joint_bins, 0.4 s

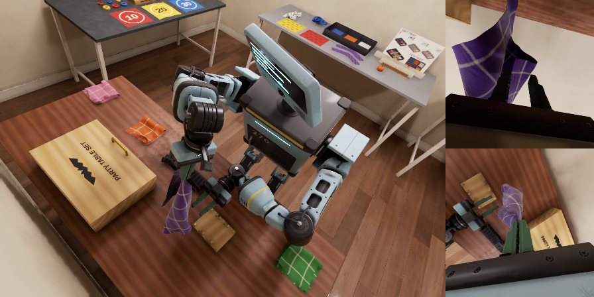R joints 142 12 -83 64 97 -104 -18, 584 -69 413, 21 -1 -98, 93 -31 21, 2. L joints 103 11 -105 113 -10 -100 -77, 534 -28 171, 99 -8 -14, 8 100 -1, 33. Torso joints 403. Base. Camera 871 170 1005, -57 -29 -76, -63 75 19

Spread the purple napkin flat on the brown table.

128 128 128 128 128 128 128 10 129 128 130 119 131 138 128 76 128 128 128 128
